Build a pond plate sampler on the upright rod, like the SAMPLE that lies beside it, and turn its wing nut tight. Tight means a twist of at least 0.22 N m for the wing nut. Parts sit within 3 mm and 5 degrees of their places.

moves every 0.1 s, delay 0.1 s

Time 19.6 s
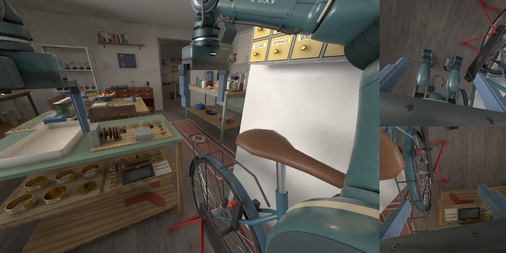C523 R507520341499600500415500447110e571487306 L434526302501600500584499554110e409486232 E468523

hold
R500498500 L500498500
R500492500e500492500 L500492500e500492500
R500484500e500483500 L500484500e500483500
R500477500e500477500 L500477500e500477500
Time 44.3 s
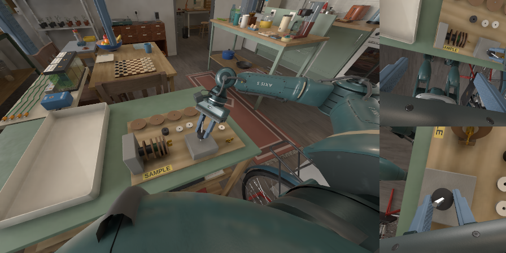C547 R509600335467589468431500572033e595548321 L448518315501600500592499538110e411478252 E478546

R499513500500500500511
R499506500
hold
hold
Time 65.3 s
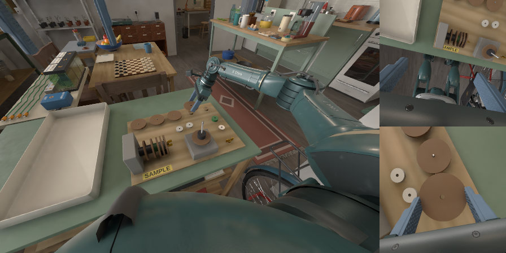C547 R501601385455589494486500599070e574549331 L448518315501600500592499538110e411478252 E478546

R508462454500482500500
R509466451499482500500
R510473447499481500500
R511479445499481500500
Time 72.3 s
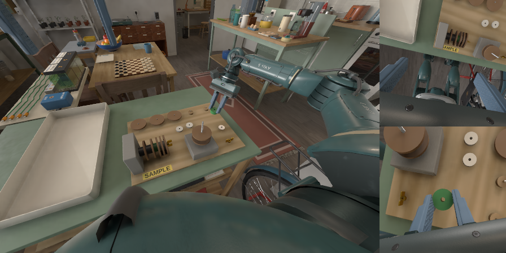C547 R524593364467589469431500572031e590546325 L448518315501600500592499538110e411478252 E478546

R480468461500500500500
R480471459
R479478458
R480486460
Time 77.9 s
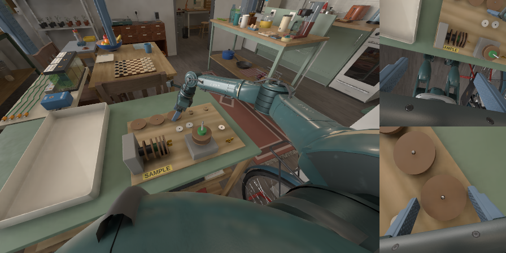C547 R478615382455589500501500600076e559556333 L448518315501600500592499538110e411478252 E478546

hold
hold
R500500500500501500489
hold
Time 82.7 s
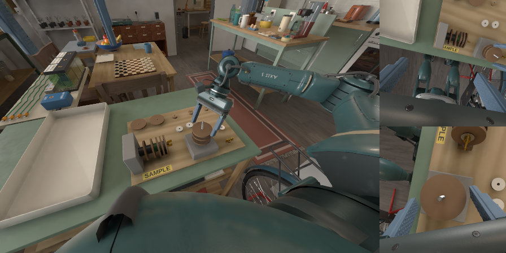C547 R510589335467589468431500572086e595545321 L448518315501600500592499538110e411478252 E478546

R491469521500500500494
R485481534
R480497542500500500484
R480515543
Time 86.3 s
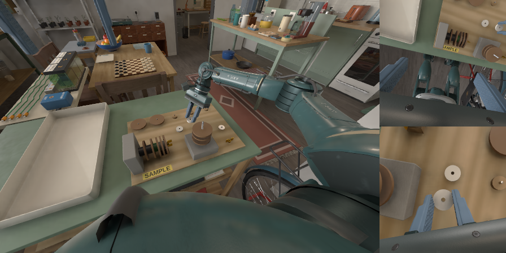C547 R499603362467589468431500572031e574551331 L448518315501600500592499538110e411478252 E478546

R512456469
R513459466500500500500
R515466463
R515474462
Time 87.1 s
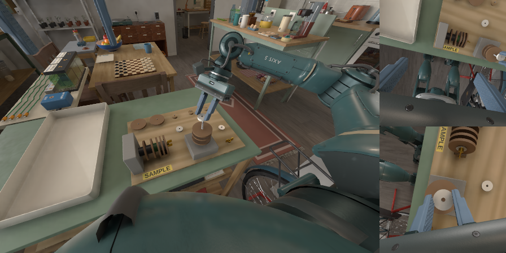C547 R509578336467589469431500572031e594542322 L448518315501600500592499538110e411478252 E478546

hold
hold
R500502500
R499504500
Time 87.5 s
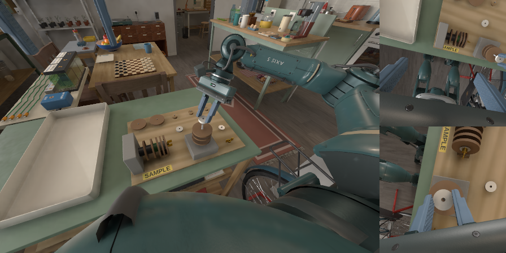C547 R509578335467589468431500572031e595541322 L448518315501600500592499538110e411478252 E478546

R499506500
R500508500
R500515500
R500521500
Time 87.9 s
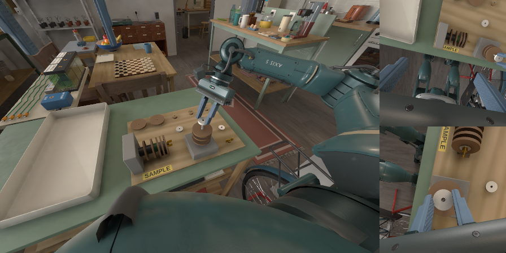C547 R509580335467589468431500572031e595542322 L448518315501600500592499538110e411478252 E478546

R500521500
R500516500500500500513
R500508500
hold
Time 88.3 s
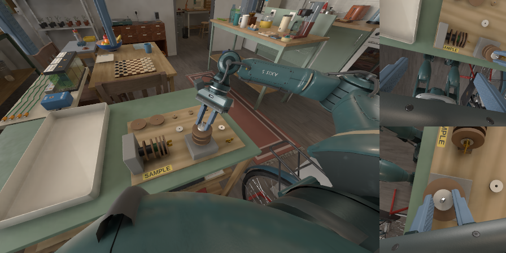C547 R509588335467589468431500572031e595545321 L448518315501600500592499538110e411478252 E478546

hold
hold
hold
R500488501500502500500
R499474502500505500500
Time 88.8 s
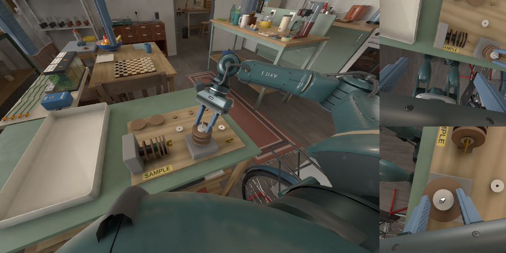C547 R509589335467589468431500572044e595545321 L448518315501600500592499538110e411478252 E478546

R492461506501509500500
R483457511500511500500
R471462520500512500500
R462473527500512500500e466487521
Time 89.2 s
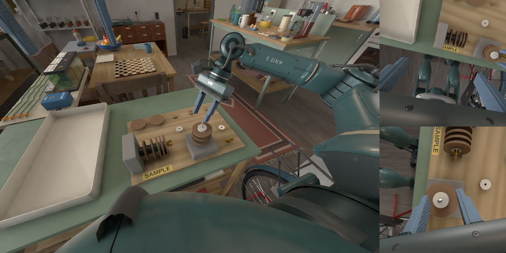C547 R504573338463589473441500581044e589540325 L448518315501600500592499538110e411478252 E478546

R456484531500512500500e460489520
R454493533500512500500e458492518
R454502533500512500500
R454508533500512500506
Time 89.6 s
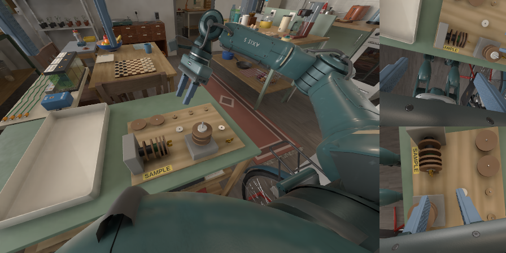C547 R486567351460589479456501590044e572536333 L448518315501600500592499538110e411478252 E478546

R456517532500512500500
R458525530501512501515
R462534528501512501500
R467541525500513500520
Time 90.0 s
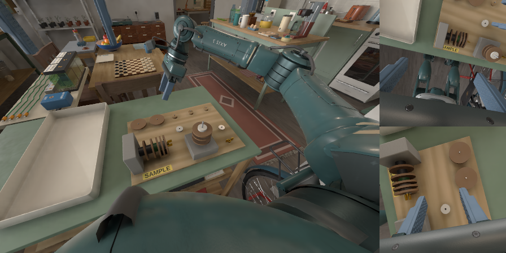C547 R470572363457589485469501595059e558537336 L448518315501600500592499538110e411478252 E478546

R473547521500513500500
R479551516501512500512
R486553512501512501500
R491551508501512501500
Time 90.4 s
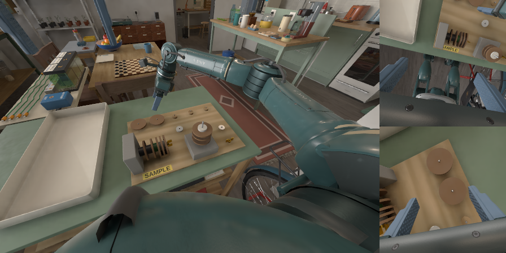C547 R457593372455589494488501599085e545547335 L448518315501600500592499538110e411478252 E478546

R496542505500510500500
R498529502500507500500
R500515501
hold
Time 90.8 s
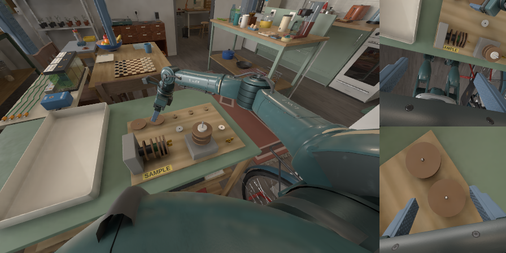C547 R456607374455589500501501600085e544552334 L448518315501600500592499538110e411478252 E478546

hold
hold
R501505501
R502510502
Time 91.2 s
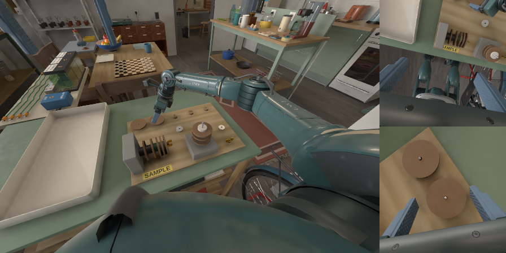C547 R456609374455589500501500600085e544553334 L448518315501600500592499538110e411478252 E478546

R502514501500501500500
R501515501500501500491
R501514500
R500510500
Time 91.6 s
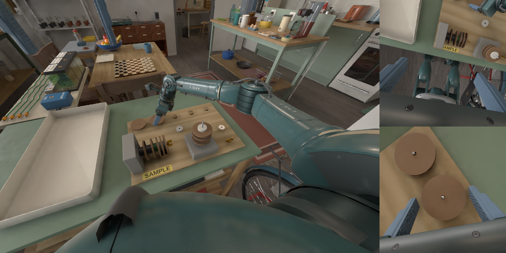C547 R457614374455589501502500600079e544555334 L448518315501600500592499538110e411478252 E478546

R500505500
hold
hold
R500500500500500500489
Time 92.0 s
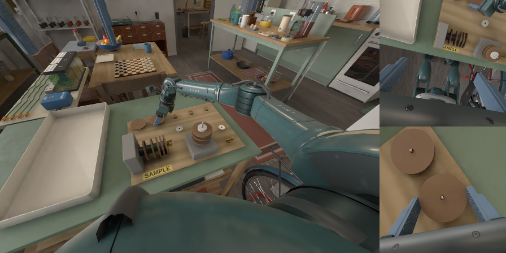C547 R457616374455589501502500600076e544557334 L448518315501600500592499538110e411478252 E478546

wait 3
R500500500500500500494
hold
hold
R500489500500497500500
R501476499500494500500
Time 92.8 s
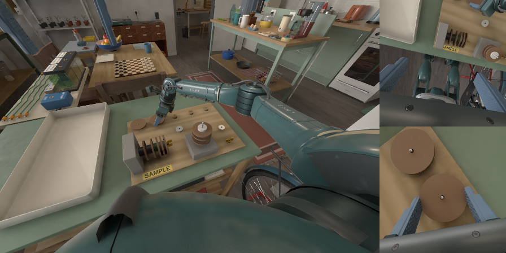C547 R457616374455589500502500600070e544556334 L448518315501600500592499538110e411478252 E478546

R505461496500490500500
R510454492500488500500
R517453487500486500500
R523457482500486500500
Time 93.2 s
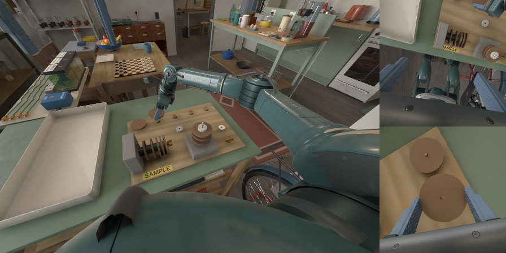C547 R459602373455589495490500599070e547550335 L448518315501600500592499538110e411478252 E478546

R529462478500486500500
R534467476500486500500e536483498
R538473473500486500500e537488496
R540478471499487499500e538492493
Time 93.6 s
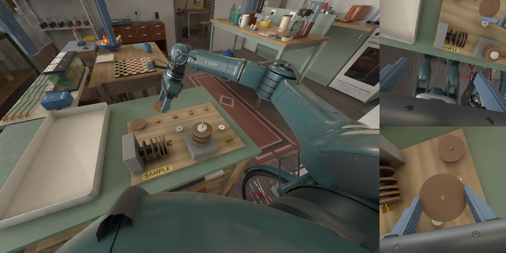C547 R470586364456589487470499595070e559543335 L448518315501600500592499538110e411478252 E478546

R541483470499487499500
R543487469500486500500
R544492469500486500500
R544497469499486500500
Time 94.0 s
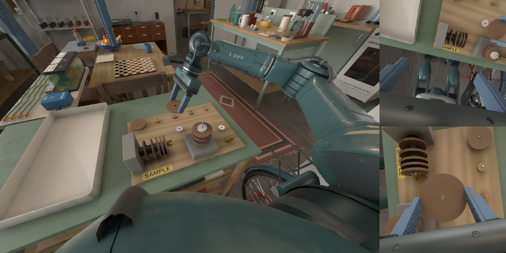C547 R489578350460589478450499587070e580541330 L448518315501600500592499538110e411478252 E478546

R542501470499486499500
R539505471499486499500
R530507478499489500500
R521506485499492500500
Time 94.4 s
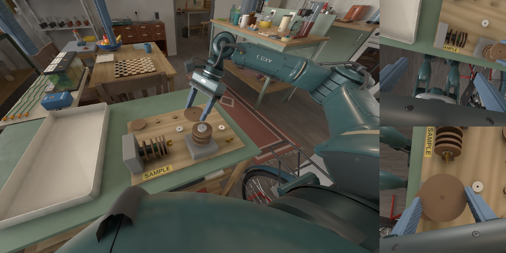C547 R504578339465589471436500577070e590542324 L448518315501600500592499538110e411478252 E478546

R511504492
hold
hold
hold
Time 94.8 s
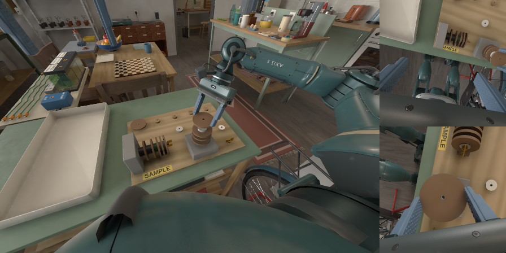C547 R510580335467589468431500572070e595542321 L448518315501600500592499538110e411478252 E478546

R500502500
R499504500
R500505500
R500506501
R500511501
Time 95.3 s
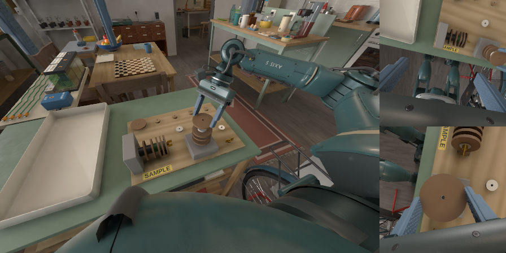C547 R510581335467589468431500572070e595543321 L448518315501600500592499538110e411478252 E478546

R500516500
R500517500
R500513500500500500516
R500508500
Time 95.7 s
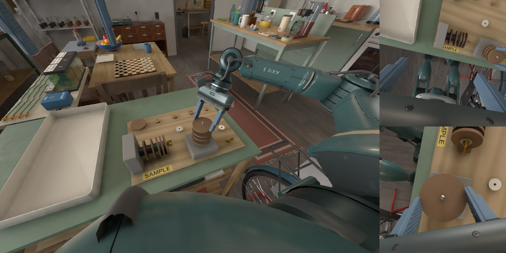C547 R510587335467589468431500572070e595545321 L448518315501600500592499538110e411478252 E478546

hold
hold
hold
hold
R500487500e500492501
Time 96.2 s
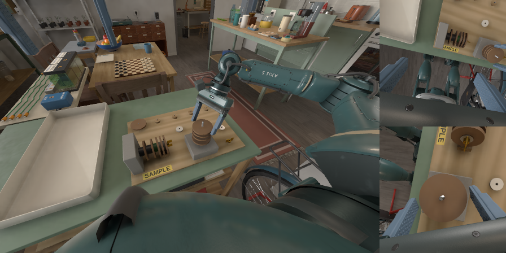C547 R510589335467589468431500572086e595545321 L448518315501600500592499538110e411478252 E478546

R499474501
R494465506
R486467512500499500494
R475485522
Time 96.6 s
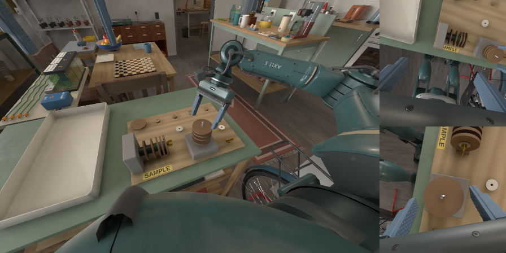C547 R509580336467589468431500572086e594542322 L448518315501600500592499538110e411478252 E478546

R467508530500500500480
R465527531
R468536529500500500466
R472542526
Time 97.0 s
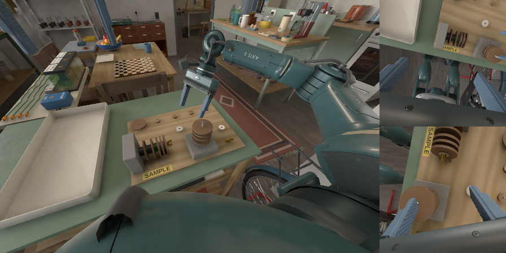C547 R497580347468589468431501572086e580542330 L448518315501600500592499538110e411478252 E478546

R475546523501500501463
R480549518
R486549513
R492540508500501500500e488513500
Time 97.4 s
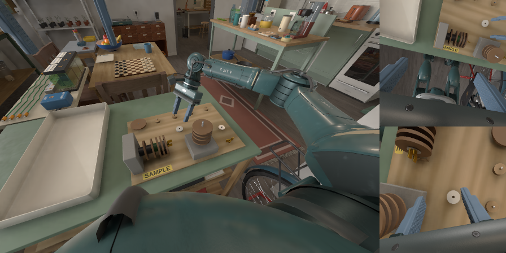C547 R487598356468589468430500572054e567550333 L448518315501600500592499538110e411478252 E478546

R496529504
R499514501
R500506500
hold
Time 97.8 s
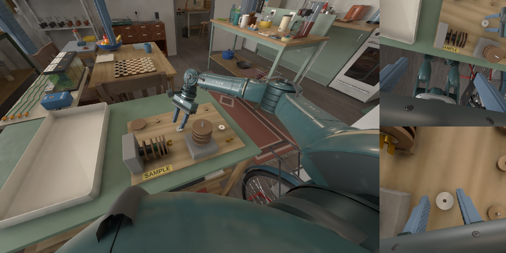C547 R484610358468589468431501572044e563554333 L448518315501600500592499538110e411478252 E478546

R500500500
R501501500
R502507501
R503514502500500500494
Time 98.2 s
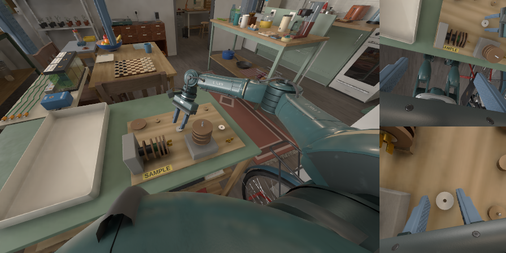C547 R484611359467589468431500572044e563554333 L448518315501600500592499538110e411478252 E478546

R502516501
R501514500
R500508500
hold
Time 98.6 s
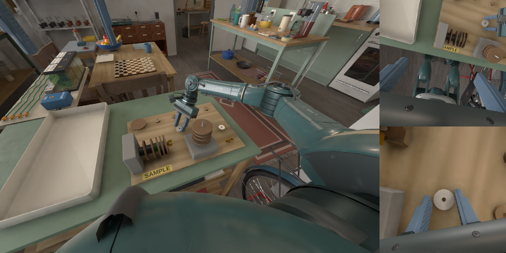C547 R485617359468589468431500572038e563557332 L448518315501600500592499538110e411478252 E478546

hold
R499500500500500500488
hold
R500500500
hold
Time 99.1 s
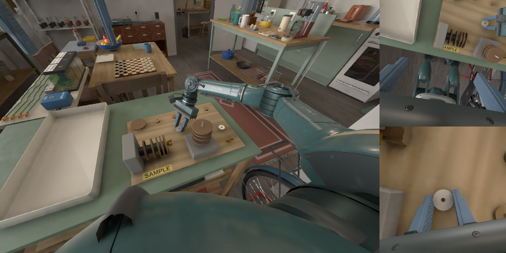C547 R485617359468589468431500572031e563557332 L448518315501600500592499538110e411478252 E478546

hold
R500500500500500500494
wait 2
R500487499
R502472498
R506457495
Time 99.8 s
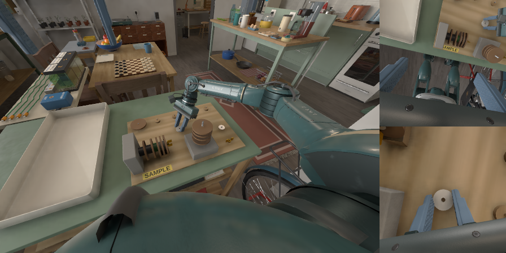C547 R485614359467589468431500572031e564555333 L448518315501600500592499538110e411478252 E478546

R512451489
R516448484
R520450480
R524454476
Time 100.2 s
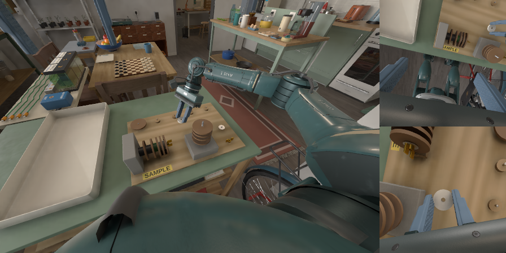C547 R490594354467589469431500572031e574547332 L448518315501600500592499538110e411478252 E478546

R527459473500500500500
R531470469
R533480467e538489481
R528492471
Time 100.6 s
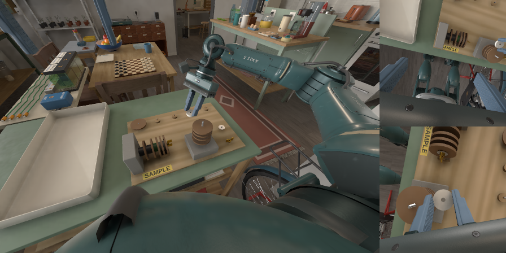C547 R500579344467589469431499572031e584543328 L448518315501600500592499538110e411478252 E478546

R520501480
R510504489
hold
hold
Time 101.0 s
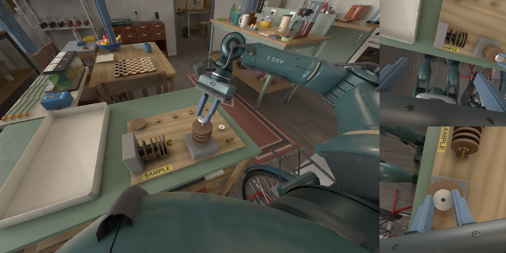C547 R509577335467589468431500572031e595541322 L448517315501600500592499538110e411478252 E478546

hold
hold
R500502500
R500504500
R500505500
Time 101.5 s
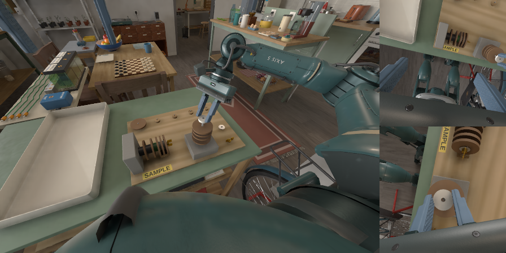C547 R509578335467589468431500572031e595541322 L448517315501600500592499538110e411478252 E478546

R500505501
R500508501
R500512500
R500513500
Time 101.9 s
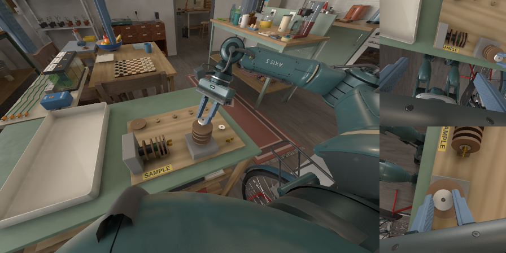C547 R509580335467589468431500572031e595542322 L448517315501600500592499538110e411478252 E478546

R500512500500500500513
hold
R500502500
hold
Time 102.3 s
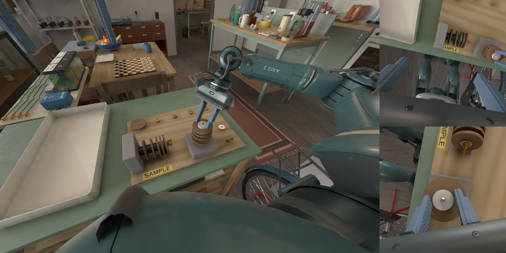C547 R509585335467589468431500572044e595543321 L448517315501600500592499538110e411478252 E478546

hold
hold
R500488500500502500500
R497477501500505500500
R483472507501508500500
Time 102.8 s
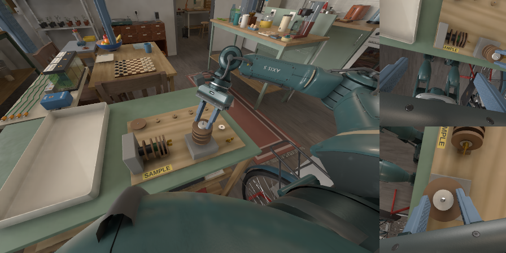C547 R509583335467589468432500573044e595543321 L448517315501600500592499538110e411478252 E478546

R468475513500511500500
R456485518500512500500
R450496519500512500500
R448505520500512500500
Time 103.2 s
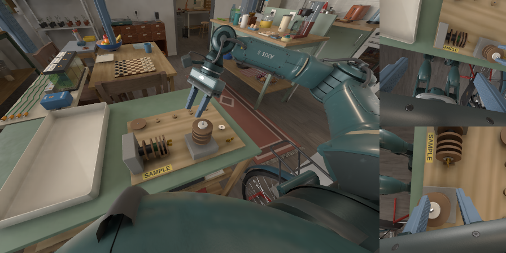C547 R498573340463589474443500582044e586540327 L448517315501600500592499538110e412478252 E478546

R449509521500512500500
R450513520500512500500e458498513
R450515520500512501506e458500510
R451518520501513501500
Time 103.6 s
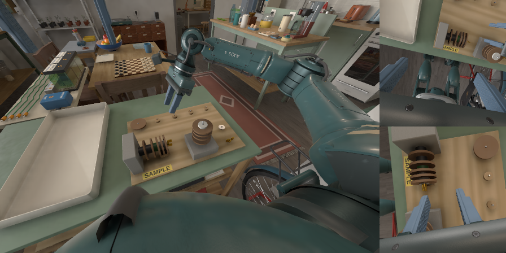C547 R476577348460589480457501590044e568540334 L448517315501600500592500538110e412478252 E478546

R452521520501513500515
R453524519500512500500
R454526519500512501520
R456530518500512501500
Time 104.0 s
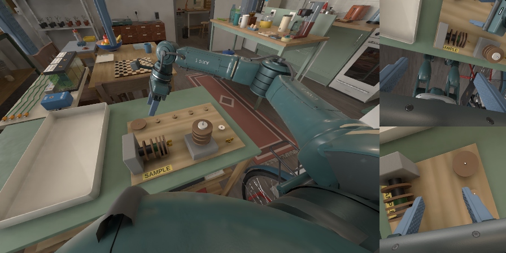C547 R456585356457589487474501596064e550542336 L448518315501600500592500538110e411478252 E478546

R459533517501513500513
R464537515501513500500
R471538513501512500500
R482534509500510500500
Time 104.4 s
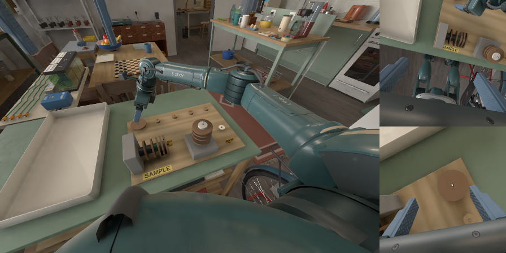C547 R439598363455589495491501600086e532547333 L448518315501600500592499538110e411478252 E478546

R492526505501507500500
R498515503501504501500
hold
hold
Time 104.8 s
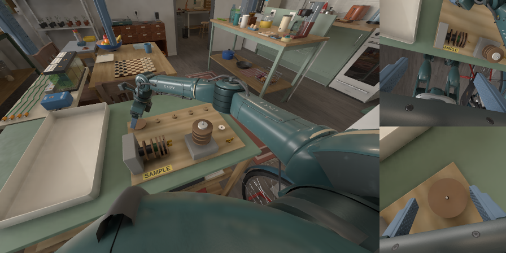C547 R434608365455589501502500600086e525552331 L448518315501600500592499538110e411478252 E478546

hold
R502505502
R503509503
R503514503
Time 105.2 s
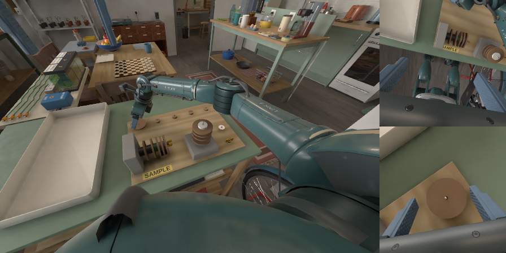C547 R435610366454589501502500600086e526552331 L448518315501600500592499538110e411478252 E478546

R501515502500500500491
R500514500
R500510500
R500505500
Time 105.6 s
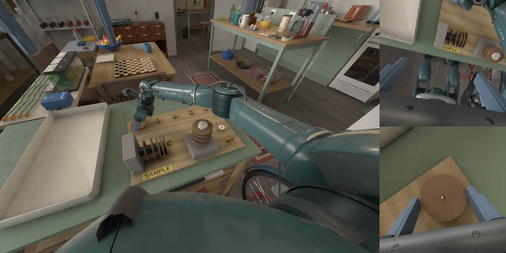C547 R435616366454589501502500600077e525555330 L448518315501600500592499538110e411478252 E478546

R500502500
R500500500
R500500500500500500489
hold
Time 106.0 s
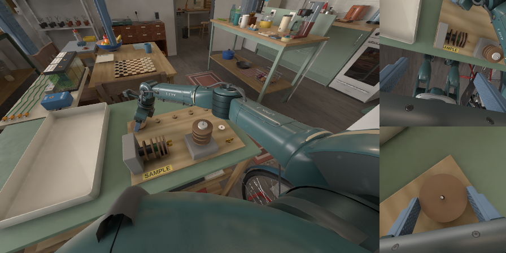C547 R435616366454589501502500600077e525556330 L448518315501600500592499538110e411478252 E478546

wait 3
R500500500500500500494
hold
hold
R502487499500497500500
R507475497500494500500
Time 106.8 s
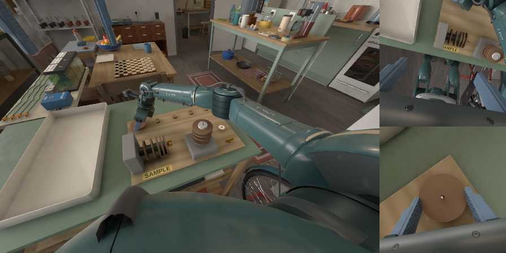C547 R435616366455589501501500600070e525555330 L448518315501600500592499538110e411478252 E478546

R519465493500491500500
R531464487500488500500
R540463484500487500500
R544467482500486500500
